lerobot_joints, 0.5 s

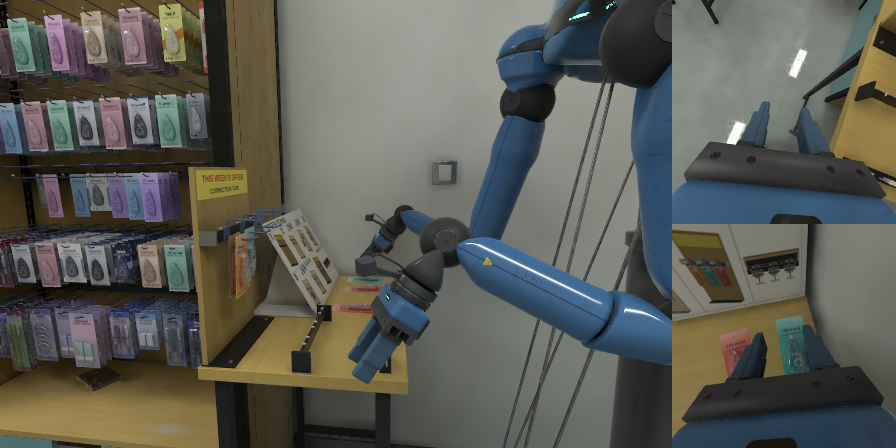R joints 53 12 91 27 -71 127, 487 -591 84, 65 -15 -74, -7 -99 13, 52. L joints -13 -17 132 -15 -84 -156, 430 195 117, 55 14 -82, 24 -97 0, 40. Torso joints 693. Base. Camera 384 719 410, 15 -98 -14, -99 -15 -2
{"right_j1.pos": 52.6, "right_j2.pos": 12.4, "right_j3.pos": 91.4, "right_j4.pos": 26.9, "right_j5.pos": -71.4, "right_j6.pos": 127.5, "right_grip.pos": 55, "left_j1.pos": -12.6, "left_j2.pos": -17.2, "left_j3.pos": 132.3, "left_j4.pos": -14.8, "left_j5.pos": -83.5, "left_j6.pos": -156.1, "left_grip.pos": 43, "t1.pos": 693.1, "forward.pos": 0.0, "left.pos": 0.0, "turn_left.pos": 0.0}

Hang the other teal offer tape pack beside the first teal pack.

{"right_j1.pos": 57.1, "right_j2.pos": 17.9, "right_j3.pos": 83.6, "right_j4.pos": 26.9, "right_j5.pos": -81.9, "right_j6.pos": 125.2, "right_grip.pos": 55, "left_j1.pos": -12.7, "left_j2.pos": -17.2, "left_j3.pos": 132.3, "left_j4.pos": -14.8, "left_j5.pos": -83.6, "left_j6.pos": -156.0, "left_grip.pos": 43, "t1.pos": 693.1, "forward.pos": 0.0, "left.pos": 0.0, "turn_left.pos": 0.0}
